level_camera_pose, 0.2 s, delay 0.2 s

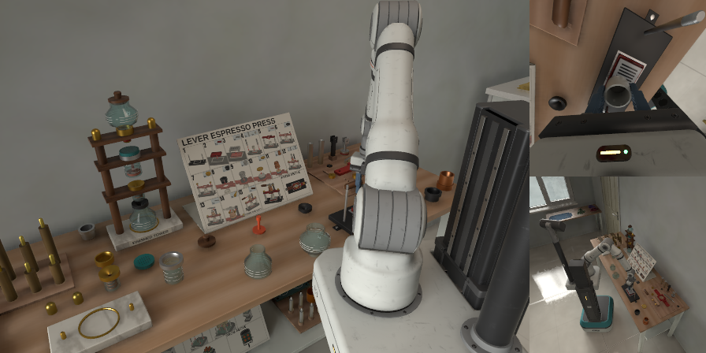R 311 634 1069, 0 100 -1, 88 0 -47, 44. Base. Camera 717, -1 47 88, 100 2 0
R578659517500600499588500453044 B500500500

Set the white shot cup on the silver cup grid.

R581659517501600499588499453038
